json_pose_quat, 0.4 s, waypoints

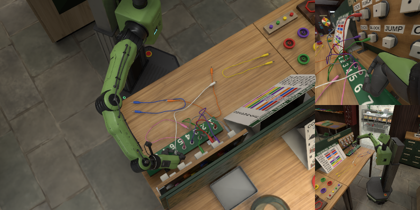R 467 -507 872, -5 62 -78, 100 8 1, 3, tips 18 33 106, 18 60 107, 6 42 71, -10 40 65. Base. Camera 654 -865 2512, -21 30 -93, 90 44 -6
{"arm": {"position": [0.467, -0.507, 0.872], "rotation": [0.240, -0.638, -0.696, -0.225], "gripper": 0.003, "thumb": [0.018, 0.033, 0.106], "index": [0.018, 0.060, 0.107], "middle": [0.006, 0.042, 0.071], "ring": [-0.010, 0.040, 0.065]}, "base": [0.000, 0.000, 0.000]}

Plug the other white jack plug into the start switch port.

{"arm": {"position": [0.463, -0.515, 0.872], "rotation": [0.241, -0.638, -0.696, -0.225], "gripper": 0.009, "thumb": [0.018, 0.029, 0.106], "index": [0.018, 0.064, 0.108], "middle": [0.006, 0.043, 0.074], "ring": [-0.010, 0.040, 0.066]}, "base": [0.000, 0.000, 0.001]}
